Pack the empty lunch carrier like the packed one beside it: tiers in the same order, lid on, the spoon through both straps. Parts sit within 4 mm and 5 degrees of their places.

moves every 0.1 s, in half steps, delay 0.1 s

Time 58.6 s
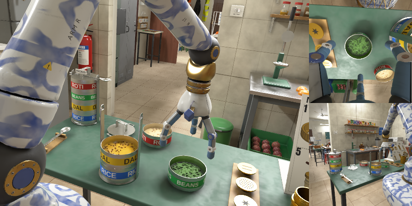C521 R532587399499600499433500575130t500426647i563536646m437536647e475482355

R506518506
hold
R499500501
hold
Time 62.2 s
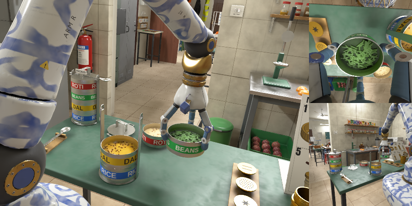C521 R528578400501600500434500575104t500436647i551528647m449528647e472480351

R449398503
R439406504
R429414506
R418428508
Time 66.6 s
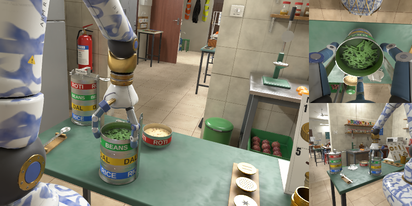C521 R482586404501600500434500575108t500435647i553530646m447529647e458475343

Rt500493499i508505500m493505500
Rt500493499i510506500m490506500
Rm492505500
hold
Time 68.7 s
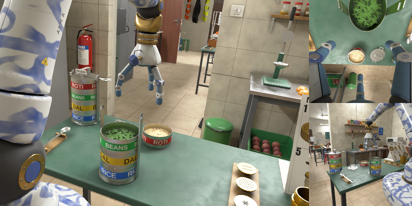C521 R499566432500600499434501575130t500427646i563536647m437536647e465482362

R547570575
R544574572
R542576571
R534572559
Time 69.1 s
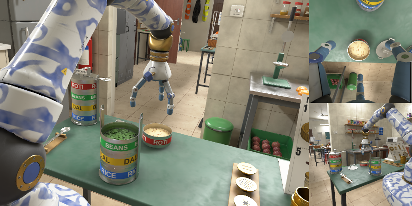C521 R509581448500600499434501575130t500427646i563536647m437536647e473497378

R524562541
R513542521
R506520508
hold
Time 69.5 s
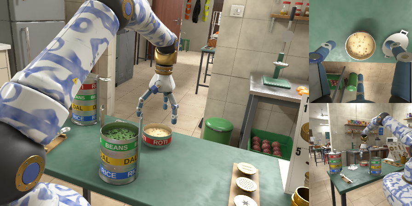C521 R512590453500600500434501575130t500427646i563536647m437536647e476505384

hold
hold
R500500500500498500500
hold
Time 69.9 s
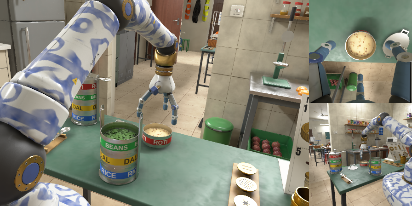C521 R512590453501600500434500575130t500427646i563536647m437536647e476505384

hold
R499522499
R499546499
R500560500
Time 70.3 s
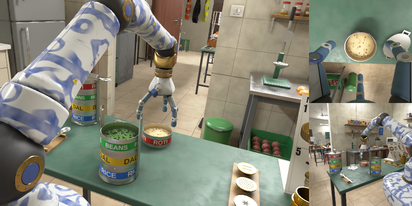C521 R512595453501600500434500575130t500427646i563536647m437536647e477506385

R500562500
R500558500
R500550500
R500528500
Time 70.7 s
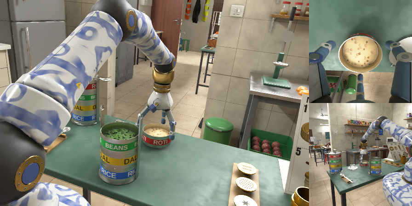C521 R512608454500600500434501575130t500427646i563536647m437536647e478511388

hold
hold
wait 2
Rt500506500i495497500m504498499
Rt500511500i490495500m509496499
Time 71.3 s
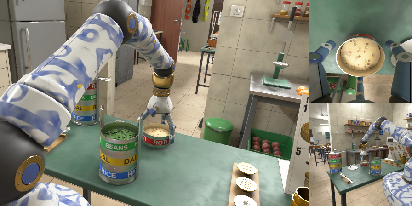C521 R512609454501600500434500575130t500427646i563536647m437536647e478511388

Rt500511500i490494500m510495499
Rt500508500i491495500m509495500
Rt500505500i496498500
R500500500t500495501i497498501
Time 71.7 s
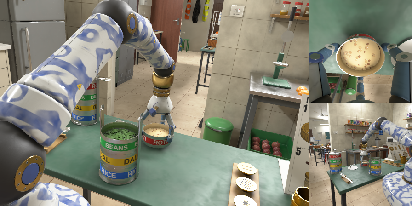C521 R512609454501600500434500575107t500438646i554531647m447531646e478511388

Rt500500502i490494501m510494501
Rt500507501i483489500m517491500
R501488499t500511501i481490499m519490499
R501466499
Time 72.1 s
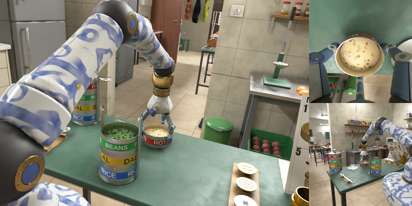C521 R512609454501600500434500575105t500436648i552529647m449528647e478511388

R499436499
R497410497
R496396493
R490394484m518492499
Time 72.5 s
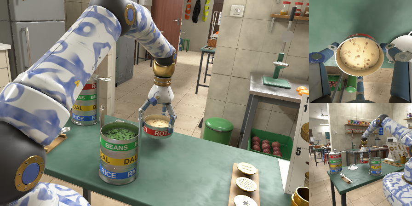C521 R512594453501600500434500575104t500437648i552528647m449528647e476504383

R484398473e475452463
R477402463
R470410450
R465420436
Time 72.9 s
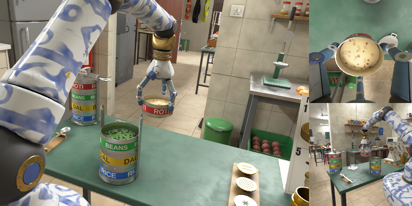C521 R509574448501600500434500575104t500437648i552528647m449528647e472495376

R459432428
R453444422
R451454416
R449462412499502501500
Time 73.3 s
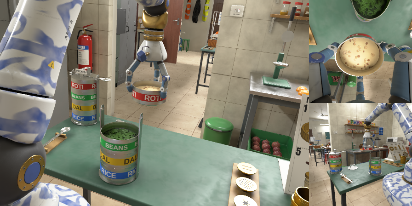C521 R500559433501600501434500575104t500437648i552528647m449528647e464482360

R448470411
R446476409
R452486418
R463496435
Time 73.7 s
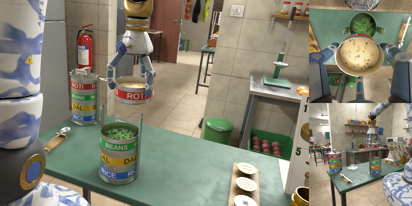C521 R488552413501600501434500576104t500437648i552528647m449528647e457473339

R477502460
R490502484
R497500497
hold
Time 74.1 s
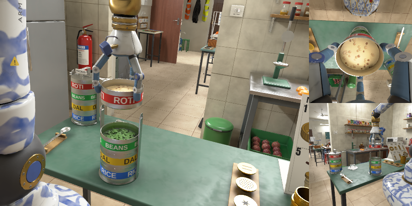C521 R483552404501600501434500575104t500437648i552528647m449528647e454472330

hold
hold
R500512500
R499526499
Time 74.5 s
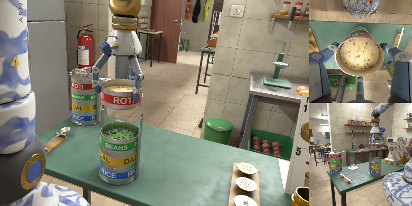C521 R483552404501600500434500575104t500437648i552528647m449528647e454472330

R500534497
R501536499i481492499
R500548500
R500560500
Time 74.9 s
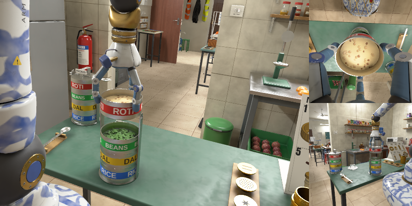C521 R483561404500600500434500575104t500437648i552528647m449528647e454472331

R500556500
R500544500
R500532500
R500522500
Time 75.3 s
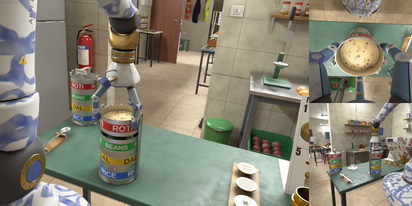C521 R483572404500600500434500575104t500437648i552529647m449528647e455473336

R500510500
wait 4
R501502499t500505500i490496500m509496500
Rt500499500i500500501m500500501
Ri501500500m499500500
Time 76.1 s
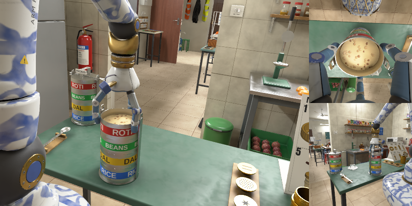C521 R483574404501600500434500575105t500436647i552529647m449528647e456473337

Rt500498500i501501500m499501500
Rt500498500i501501500m499501500
Rt500497500i502501500m498501500
Rt500493500i507504500m492505500
Rt500493500i509506500m490507500
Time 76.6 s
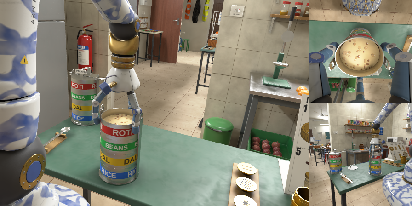C521 R483575404500600500434500575110t500433647i554530647m447529647e456473337

Rt500495499
Rt500499499
hold
hold
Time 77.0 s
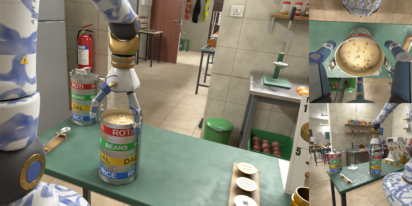C521 R483575404500600500434500575129t500427647i563536647m437536647e456473337

R500488500
R500466500
R499442507500498500500
R496422521
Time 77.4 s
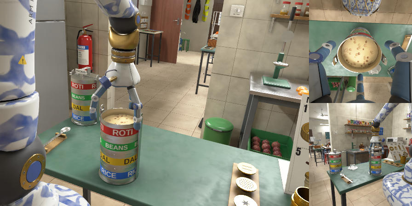C521 R483570404501600500434500575129t500427646i563536647m437536647e455473336

R493428547500498500500
R491460576500494500500
R491496596500492500500
R490524600500492500500
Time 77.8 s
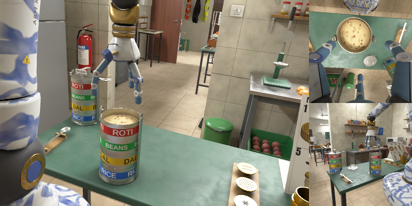C521 R481558416501600500432500573129t500427646i563536647m437536647e456473339

R489544596500492500500
R490554592500490500500
R493562589503490500500
R493566586503490500500
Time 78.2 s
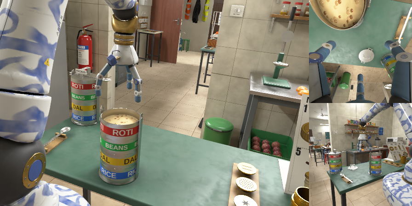C521 R479569439501600499426501568129t500427646i563536647m437536647e460483364

R493568583503490500500
R493570583503492500500
R493572581503492500500
R493576578503492500500e498574572
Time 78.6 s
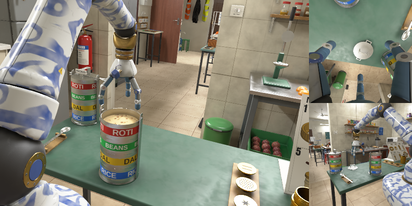C521 R478583457501600499422501562129t500427646i563536647m437536647e462497381

R493572564503494500500
R496560544501496499500
R499540524501496499500
R499520510
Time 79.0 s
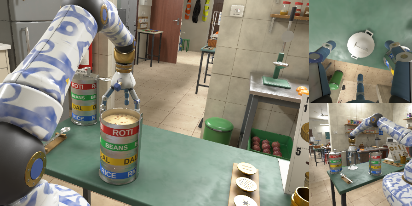C521 R477595467501600499420501560129t500427646i563536647m437536647e462508390

hold
hold
hold
hold
R500516500
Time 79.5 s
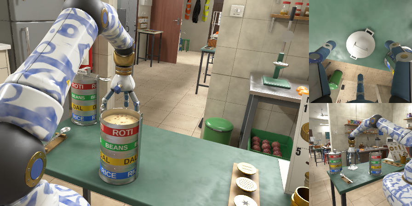C521 R477597468501600500419501559129t500427646i563536647m437536647e462510392

R500536500
R500554500
R500564500
R499562499
